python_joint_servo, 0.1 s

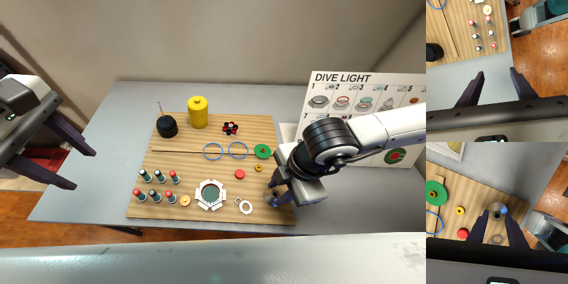R joints 103 50 -124 139 -103 68 -10, 287 -191 852, 0 0 -100, -99 -16 0, 40. L joints 105 71 -84 136 -72 100 -31, 300 265 1025, 0 0 -100, -99 14 0, 63. Torso joints 365. Base. Head -2 55. Camera 142 -3 1324, 57 -2 -82, -4 -100 0
right.servo_j([1.795, 0.872, -2.156, 2.418, -1.795, 1.189, -0.179])
right.gripper.move(0.040)
left.servo_j([1.833, 1.240, -1.466, 2.368, -1.255, 1.750, -0.544])
left.gripper.move(0.063)
torso.move(0.365)
base.move(0.000, 0.000, 0.000)
head.move(-0.035, 0.959)

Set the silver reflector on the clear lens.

right.servo_j([1.804, 0.861, -2.177, 2.416, -1.802, 1.173, -0.173])
left.servo_j([1.835, 1.238, -1.464, 2.367, -1.252, 1.752, -0.543])
torso.move(0.364)
head.move(-0.033, 0.958)
